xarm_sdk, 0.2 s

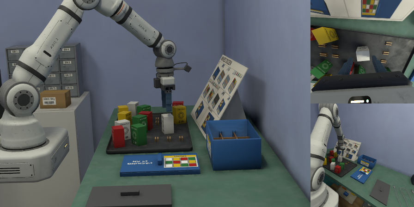R 535 292 108, 0 0 -100, 23 -97 0, 60. Base. Camera 572 -1500 520, -4 98 -22, 100 4 -4
arm.set_servo_cartesian([535.2, 291.6, 107.7, -179.9, -0.2, 13.5])
arm.set_gripper_position(463)
base.move(0.0, 0.0, 0.0)

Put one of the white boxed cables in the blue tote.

arm.set_servo_cartesian([535.7, 290.9, 103.6, -179.8, -0.1, 13.5])
base.move(0.1, 0.0, 0.0)
